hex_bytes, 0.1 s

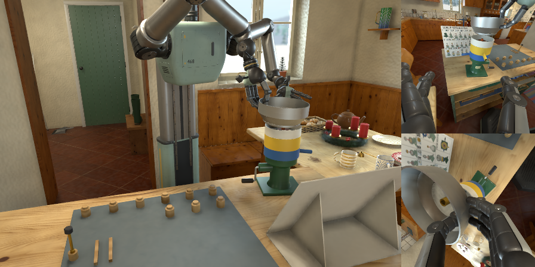R 242 253 1124, 26 91 -31, -61 41 68, 0, tips 0 -9 144, 23 5 147, 0 8 146, -23 6 146. L 439 315 1428, -10 27 -96, -99 -1 10, 126, tips 0 74 145, 23 -103 129, 0 -73 147, -23 -102 129. Base. Camera 607, -1 31 95, 100 2 0

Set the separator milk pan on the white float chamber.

7878398017FF7F77E8FFF800800800800800800800800800800800800800800800800800800000800800800800800800800800800800800800800800800
